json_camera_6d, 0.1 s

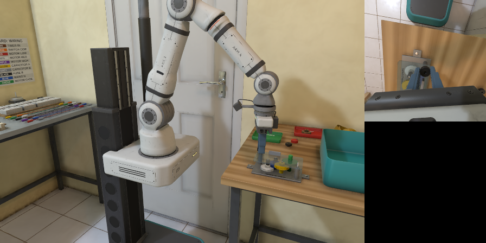R 271 91 878, 2 95 30, 20 -30 93, 23. Base. Camera 1236, -2 -96 -29
{"arm": {"position": [0.271, 0.091, 0.878], "rotation": [-0.979, -0.044, 0.200, 0.204, -0.296, 0.933], "gripper": 0.023}, "base": [0.000, 0.000, 0.000]}

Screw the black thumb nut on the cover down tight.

{"arm": {"position": [0.270, 0.089, 0.878], "rotation": [-0.979, -0.051, 0.198, 0.204, -0.298, 0.933], "gripper": 0.038}, "base": [0.000, 0.000, -0.001]}
